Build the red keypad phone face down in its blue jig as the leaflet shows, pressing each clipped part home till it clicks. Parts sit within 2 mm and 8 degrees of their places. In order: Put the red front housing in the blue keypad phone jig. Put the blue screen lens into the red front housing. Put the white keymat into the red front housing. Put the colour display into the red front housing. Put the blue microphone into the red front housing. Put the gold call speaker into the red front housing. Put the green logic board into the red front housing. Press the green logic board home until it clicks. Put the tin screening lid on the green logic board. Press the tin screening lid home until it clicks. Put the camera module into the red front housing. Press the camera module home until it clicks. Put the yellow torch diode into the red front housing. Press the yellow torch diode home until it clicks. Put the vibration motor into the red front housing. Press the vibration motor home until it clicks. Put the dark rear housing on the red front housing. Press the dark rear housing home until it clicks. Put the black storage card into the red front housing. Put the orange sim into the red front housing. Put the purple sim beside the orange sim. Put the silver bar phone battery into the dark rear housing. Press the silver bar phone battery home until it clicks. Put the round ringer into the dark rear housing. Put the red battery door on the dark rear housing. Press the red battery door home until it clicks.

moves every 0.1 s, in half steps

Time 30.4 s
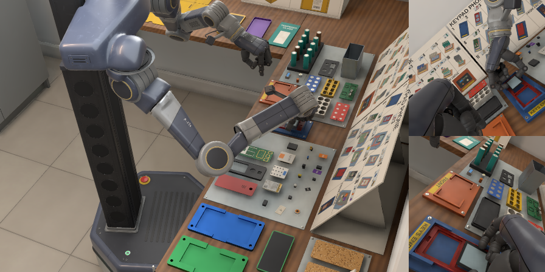C543 R548804579479597509543501590019t517523606i517571608m506544574r490540566l478539560e487768507 L526780615527595483419532550000t521456580i517452625m506456574r490460566l478462559e456783692

R500506500503498495500
R500512500505496490500
R499508498504496492500
Ri500499499
hold
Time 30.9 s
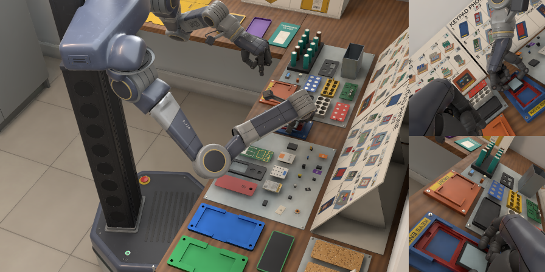C543 R548806579483598511541497591019t517523606i517571608m506544574r490540566l478539560e485770507 L526780615527595483419532550000t521456580i517452625m506456574r490460566l478462559e456783692

hold
hold
R499498503
R499498504
hold
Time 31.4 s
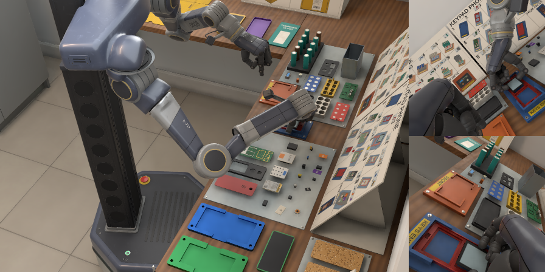C543 R548806579483598511541497591019t517523606i517571607m506544574r490540566l478539560e485770507 L526780615527595483419532550000t521456580i517452625m506456574r490460566l478462559e456783692

R497500497t499501500
Ri500499500
hold
hold
R501498502
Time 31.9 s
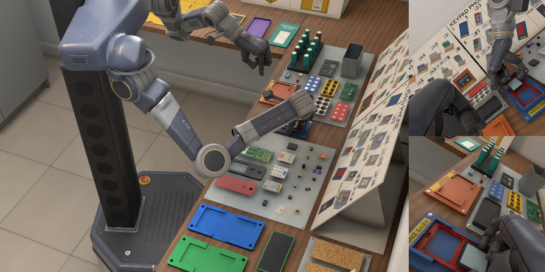C543 R548806579483598511541497591019t517523606i517571608m506544574r490540566l478539560e485770507 L526780615527595483419532550000t521456580i517452625m506456574r490460566l478462559e456783692

R503498503
R500500500
hold
R497502497
hold
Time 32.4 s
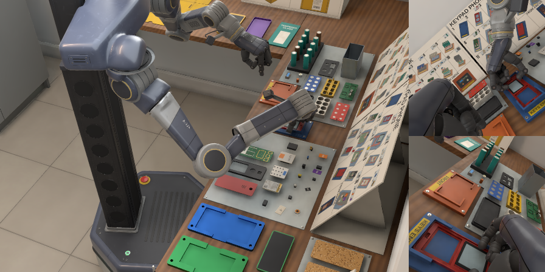C543 R548806579483598511541497591017t517525606i517570607m506544574r490540566l478539560e485770507 L526780615527595483419532550000t521456580i517452625m506456574r490460566l478462559e456783692

R497500499
Rt500499500
Ri500501500
R496498501t500498500
R494498502
hold
R499500498
hold
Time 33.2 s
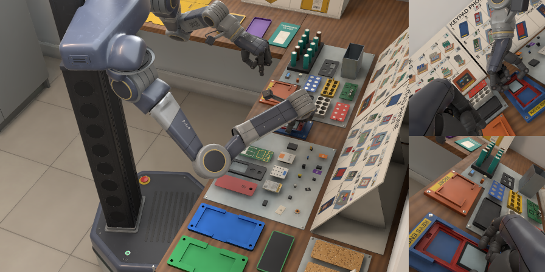C543 R548806579483598511541497591019t517523606i517571607m506544574r490540566l478539560e485770507 L526780615527595483419532550000t521456580i517452625m506456574r490460566l478462559e456783692

hold
hold
Rt499496500i499504500
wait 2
Rt501498501i500501500
Rt500499501
hold
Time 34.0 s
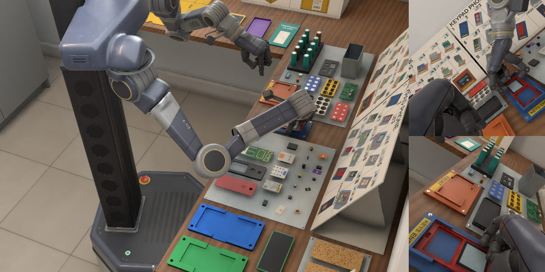C543 R548806579483598511541497591025t517519607i516575608m506544574r490540566l478539560e485770507 L526780615527595483419532550000t521456580i517452625m506456574r490460566l478462559e456783692

hold
R500488500
R501476497
R508470491
R516470484
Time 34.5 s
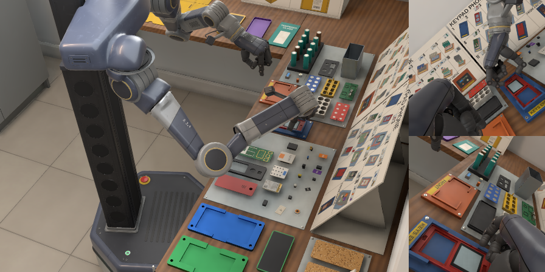C543 R550801577483598511541497591025t516519607i516575608m506544574r490540566l478539560e486769507 L526780615527595483419532550000t521456580i517452625m506456574r490460566l478462559e456783692

R521472480
R517474482
R511482488
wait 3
Rt500500501i500501502
Rt501496508i499507510
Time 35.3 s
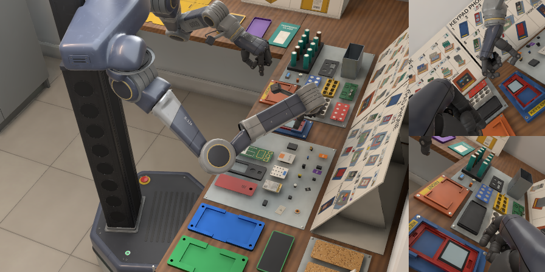C543 R553797574483598511541497591026t516519607i516575608m506544574r490540566l478539560e489765506 L526780615527595483419532550000t521456580i517452625m506456574r490460566l478462559e456783692

Rt501486515i498519516
Rt500475515i499524514
Rt499475509i500519507
Rt500483502i501510501
Rt498493500i500505499
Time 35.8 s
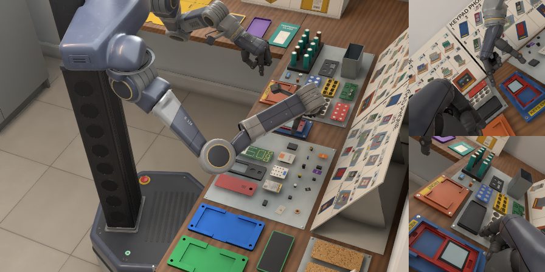C543 R553797574483598511541497591067t517491624i515603625m506544574r490540566l478539560e489765506 L526780615527595483419532550000t521456580i517452625m506456574r490460566l478462559e456783692

Rt498497499i500503499
hold
hold
hold
R490498484t500513502i500492502
R485498467t500517502i500489502e482502479
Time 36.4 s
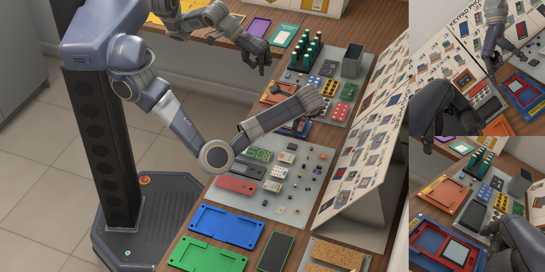C543 R552797572483598511541497591063t515494624i515601625m506544574r490540566l478539560e488765506 L526780615527595483419532550000t521456580i517452625m506456574r490460566l478462559e456783692

R481498456499500498500t500515501i500489501e476502472
R477498451t500510500i500488500
R477496451t500509500i500490500
R477496451497500499500t500512500i500489500
R477496451t500511500i500489500
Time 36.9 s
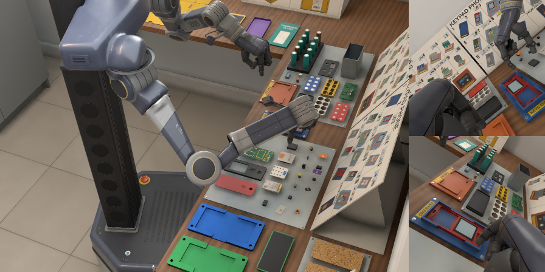C543 R547796559485598510541497591035t515513625i515583626m506544574r490540566l478539560e480767498 L526780615527595483419532550000t521456580i517452625m506456574r490460566l478462559e456783692

R477498451i500489500 L499500498
R477498451497500499500t500501499i500496499r500500499l501500499 L508506485498500494500
R477498451i500497500r500500499l501500500e473500477 L521516470494498489500
R477496451t500500499i500497500e473498477 L535526452490498484500
R479496450499500498500t501506499i501491499m500500498r500500499l500500499e475500481 L546536436487498481500
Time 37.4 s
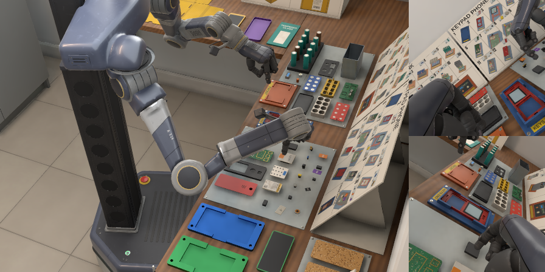C543 R541796545486599509541498591027t515517624i515574625m506544574r490540566l479539560e472769492 L533785607535591479422541547000t521456580i517452625m506456574r490460566l478462559e455787687

R480498452497500499500t500501500i500498500m499500500r500500501l499500500 L552540428486498477500
R477498451t500507500i500494499m500500499r500500499l500500499 L555542424487498475500
R477496451497500499500t499499501i499504501m500500501r500500501l500500501 L552540428487498475500
R478496453 L544538437487500479500
R479498456 L533534453490500484500
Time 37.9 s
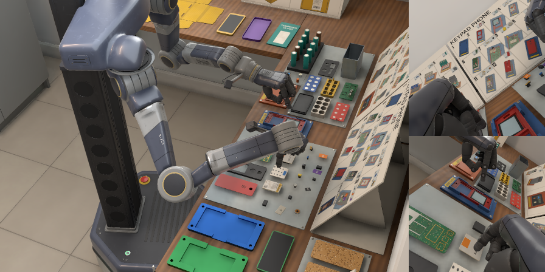C543 R535795532487599507541499591023t515520624i515573626m506543574r490540566l478539560e464770489 L547795588552580470431560540000t521456580i517452625m506456574r490460566l478462559e451796669

R483498463t500499500 L521532470494498489500
R489498480 L509534484
R496498495497500499500 L502534493
L502520499
R499498503500500500500
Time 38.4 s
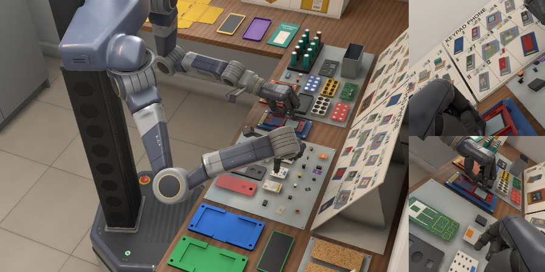C543 R534795528488599506541499591024t515520624i515574626m506543574r490540566l478539560e461770487 L549803584555578469433563539000t521456580i517452625m506456574r490460566l478462559e448798662

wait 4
R499498503
hold
R499498503
hold
hold
L497504503
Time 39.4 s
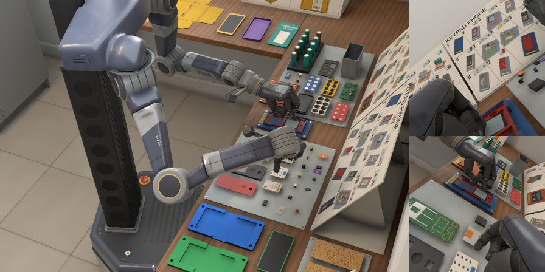C543 R534795528488599507541499591024t515520624i515574626m506543574r490540566l478539560e461770487 L549803584555578469433563539000t521456580i517452625m506456574r490460566l478462559e448798662

L496506501500502500500
L496504501
hold
hold
Li500501500
L497500499
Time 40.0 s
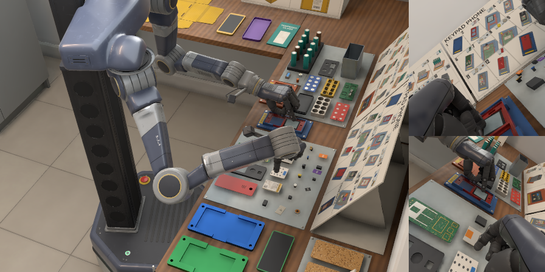C543 R534795528488599507541499591024t515520624i515574626m506543574r490540566l478539560e461770487 L549803584554578468433563539000t521456580i517451625m506456574r490460566l478462559e448797663

hold
L495500497
Li500501500
L497500497i500502499
hold
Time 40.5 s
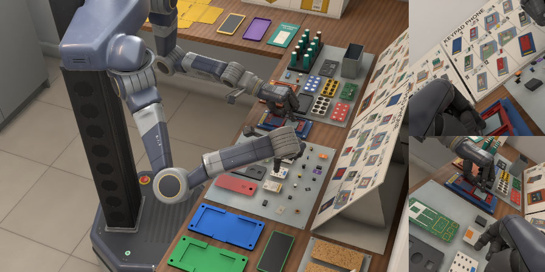C543 R534795528488599507541499591024t515520624i515574626m506543574r490540566l478539560e461770487 L549803583554578468433563539000t521456580i517453624m506456574r490460566l478462559e448798662

L496500499
Li499499500
L498502501
hold
hold
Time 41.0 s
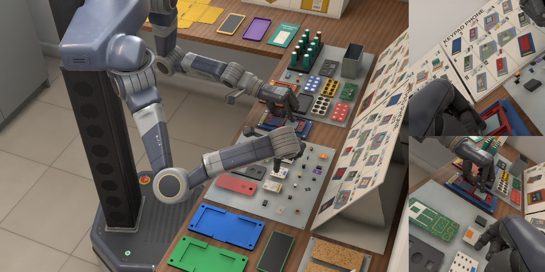C543 R534795528488599507541499591024t515520624i515574626m506543574r490540566l478539560e461770487 L549803583555578468433563539000t521456580i517454624m506456574r490460566l478462559e448798662

L496482506
L491464511i499498501
L481456530504500505500i499498501
L469458546506500513500i500498501
L459456560510502518500
